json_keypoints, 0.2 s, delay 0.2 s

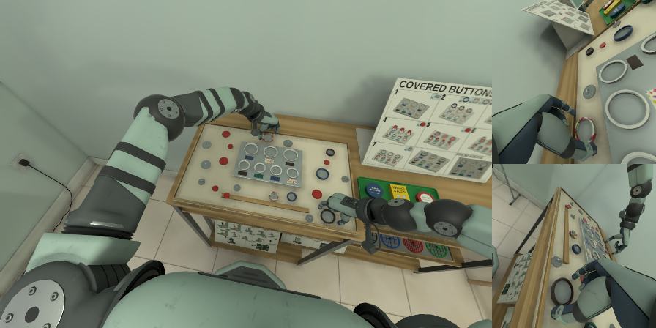R 360 -211 33, -1 0 -100, 59 81 -1, 37, tips 13 6 105, 13 73 106, 5 37 63, -9 34 55. L 643 13 42, -1 -1 -100, -56 83 0, 37, tips 13 -6 105, 13 -73 106, 5 -37 62, -8 -34 55. Base. Head 10 57. Camera 123 10 623, 53 10 -84, 17 -98 0
{"right": {"points": [361.1, -210.7, 152.5, 343.5, -233.8, 32.7, 376.7, -187.9, 32.3], "thumb": [12.8, 5.7, 104.9], "index": [12.8, 73.2, 105.5], "middle": [5.4, 36.6, 62.7], "ring": [-8.6, 34.0, 55.1]}, "left": {"points": [644.1, 14.2, 162.1, 627.6, 36.6, 42.0, 659.3, -10.4, 42.3], "thumb": [12.9, -5.6, 104.9], "index": [12.9, -73.0, 105.6], "middle": [5.3, -36.7, 61.9], "ring": [-8.5, -34.0, 55.0]}, "base": [0.0, 0.0, 0.000], "head": [0.174, 0.996]}

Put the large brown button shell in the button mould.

{"right": {"points": [361.1, -210.2, 144.4, 343.4, -233.2, 24.6, 376.6, -187.5, 24.3], "thumb": [12.8, 6.0, 104.9], "index": [12.6, 73.8, 105.5], "middle": [5.4, 36.6, 62.8], "ring": [-8.6, 34.0, 55.9]}, "left": {"points": [644.4, 14.1, 161.9, 627.9, 36.6, 41.8, 659.5, -10.3, 42.0], "thumb": [12.9, -5.9, 104.9], "index": [13.0, -73.3, 105.5], "middle": [5.3, -36.1, 61.4], "ring": [-8.5, -34.3, 54.6]}, "base": [-0.2, 0.1, 0.000]}
